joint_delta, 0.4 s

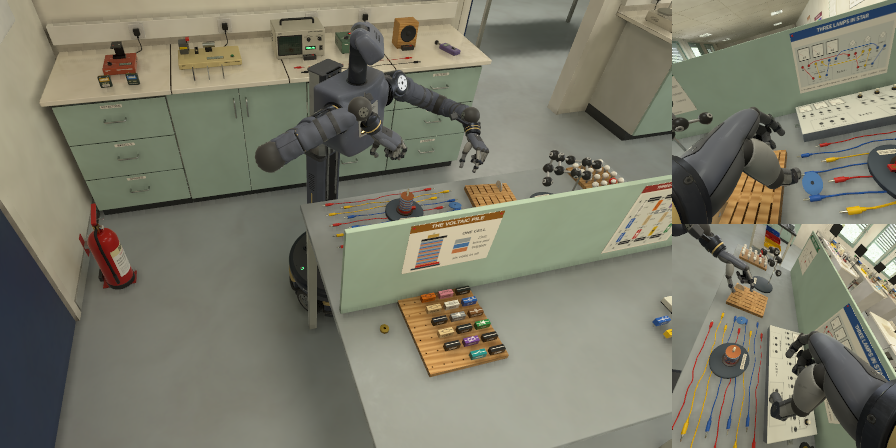R joints 133 76 -93 131 -67 76 -150, 358 -209 350, -6 9 -99, 84 54 0, 40, tips 15 9 116, 15 85 117, 7 43 74, -10 40 66, -22 39 60. L joints 27 56 -22 121 74 -50 22, 508 163 178, 11 -54 -84, -87 36 -35, 39, tips 15 -10 124, 15 -84 125, 6 -44 75, -10 -40 66, -21 -39 60. Torso joints 711. Base. Camera 1008 -1283 1238, -45 56 -70, 76 65 3

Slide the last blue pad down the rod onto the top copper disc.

R500500500500500500500501t500500500i500501501m500500500r500500500l500500500 L346459569535323611663501t500501500i500500500r500500500l501500500 B500500500
